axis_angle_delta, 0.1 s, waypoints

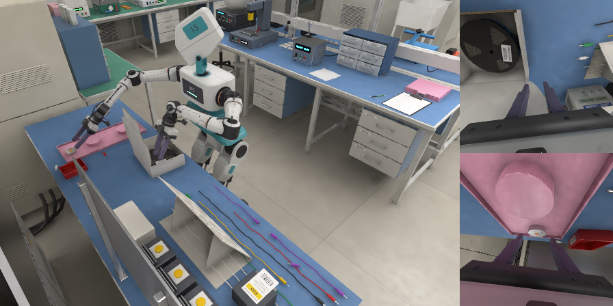R 769 -338 861, 77 -12 -63, 16 99 0, 72. L 510 199 961, 47 0 -88, 0 100 0, 38. Base. Camera 1004 1333 1909, -51 -60 -62, -76 65 0

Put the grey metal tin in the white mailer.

right position: 3.5 -0.6 -3.4; rotation: -0.94 -0.32 -0.10 0.4
left position: 0.1 0.0 -0.1; gripper: 3.9
base: 0.1 0.0 0.0
